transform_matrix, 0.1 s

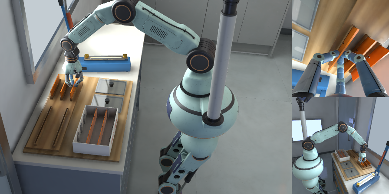R 591 -117 72, 0 0 -100, 100 -1 0, 2, tips 0 -11 147, 6 4 146, -7 5 146. Base. Camera 200 1283 1184, 1 -77 -64, -100 -7 7
matrix: 0.009 1.000 0.004 0.591 1.000 -0.009 0.000 -0.117 0.000 0.004 -1.000 0.072; gripper: 0.002; thumb: 0.000 -0.011 0.147; index: 0.006 0.004 0.146; middle: -0.007 0.005 0.146
base: 0.000 0.000 0.000

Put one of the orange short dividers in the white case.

matrix: 0.009 1.000 0.004 0.591 1.000 -0.009 0.000 -0.116 0.000 0.004 -1.000 0.091; gripper: 0.025; thumb: 0.000 0.016 0.129; index: -0.024 -0.014 0.117; middle: 0.023 -0.013 0.119
